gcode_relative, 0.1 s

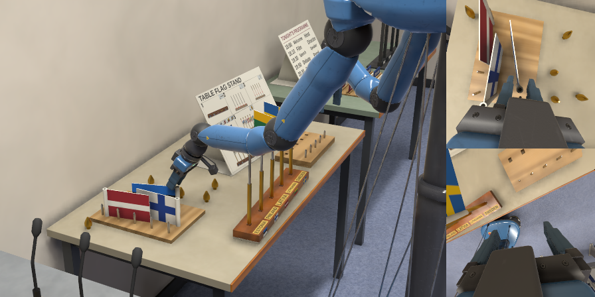R 518 -373 1033, 0 0 -100, 0 -100 0, 94. L 686 247 888, 48 12 -87, 25 -97 0, 31. Base. Camera -774 1552 1865, 63 -66 -40, -73 -69 -1

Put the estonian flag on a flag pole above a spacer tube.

T2 G91 G1 X0.4 Y-0.3 Z-11.1
